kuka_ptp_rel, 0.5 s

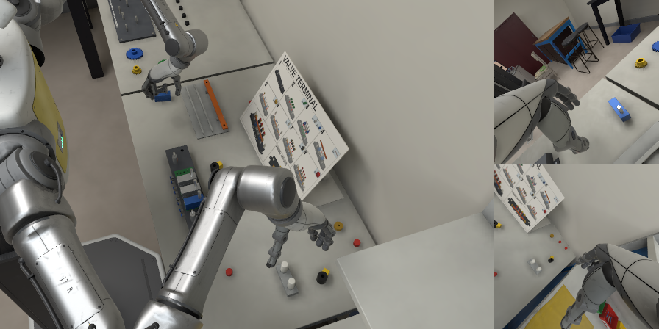R joints 33 85 -24 128 71 -84 32, 538 -433 370, -17 -25 -95, 95 20 -23, 104, tips 9 -10 133, 25 112 135, 6 113 135, -11 113 131. L joints 73 66 -103 117 106 -78 -133, 418 341 114, 0 -1 -100, 99 -17 1, 67, tips 12 -9 134, 25 -92 135, 7 -92 135, -11 -44 71. Torso joints 841. Base. Camera 295 -797 1221, 21 56 -80, 95 -32 2

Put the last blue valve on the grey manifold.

R: PTP_REL {A1 0.17, A2 0.03, A3 0.05, A4 -0.10, A5 0.19, A6 -0.11, A7 -0.09}
L: PTP_REL {A1 -2.53, A2 3.90, A3 -2.93, A4 -5.93, A5 -2.81, A6 0.28, A7 -11.04}
L: GRIP(67.0)
SET_torso({t1 -1.5})
